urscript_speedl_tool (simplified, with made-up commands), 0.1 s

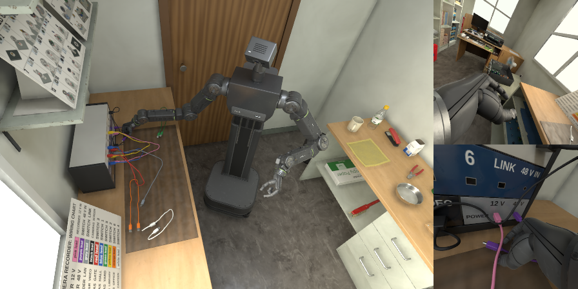R -501 1254 1110, -20 91 -37, -87 1 49, 14, tips 13 21 104, 13 58 106, 6 36 62, -9 34 56, -18 33 50. L 320 1080 624, -86 37 -34, -40 -11 91, 13, tips 13 -21 104, 13 -57 105, 5 -36 63, -8 -34 55, -18 -33 50. Base. Camera 1282, 6 76 65, 100 -8 0

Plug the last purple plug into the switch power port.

right: speedl(in_tool([0.000, 0.000, 0.000, 0.00, 0.00, 0.00]), a=5)
right: rq_move(212)
right: set_thumb([0.000, 0.000, 0.000])
right: set_index([0.000, 0.000, 0.000])
right: set_middle([0.000, 0.000, 0.000])
right: set_ring([0.000, 0.000, 0.000])
right: set_little([0.000, 0.000, 0.000])
left: speedl(in_tool([0.000, 0.000, 0.000, 0.00, 0.00, 0.00]), a=5)
left: rq_move(213)
left: set_thumb([0.000, 0.000, 0.000])
left: set_index([0.000, 0.000, 0.000])
left: set_middle([0.000, 0.000, 0.000])
left: set_ring([0.000, 0.000, 0.000])
left: set_little([0.000, 0.000, 0.000])
set_base([0.000, 0.000, 0.00])
